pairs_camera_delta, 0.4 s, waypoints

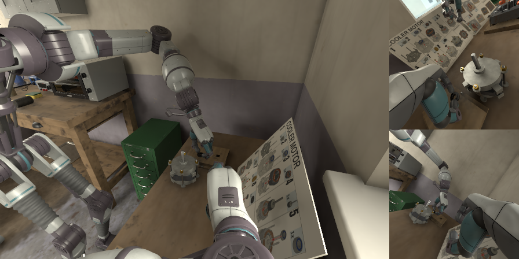R 62 163 438, 11 42 90, 7 -91 41, 19, tips 24 31 133, 25 86 135, 8 54 93. L 32 110 773, 4 86 51, -62 -38 69, 11, tips 25 -35 133, 26 -78 136, 9 -56 79. Base. Camera 535, -4 -86 -51

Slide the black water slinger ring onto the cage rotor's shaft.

R: position x=+0 y=+0 z=+0 thumb thumb_x=+0 thumb_y=-1 thumb_z=+0 index index_x=+0 index_y=+0 index_z=+0 middle middle_x=+0 middle_y=+1 middle_z=+0 | L: position x=-21 y=-52 z=-55 rotation rx=-0.1 ry=-0.6 rz=-0.4 grip=-11 thumb thumb_x=+0 thumb_y=-5 thumb_z=-3 index index_x=+1 index_y=+6 index_z=-3 middle middle_x=+0 middle_y=+1 middle_z=+1 | base forward=+0 left=+0 turn_left=+0.0
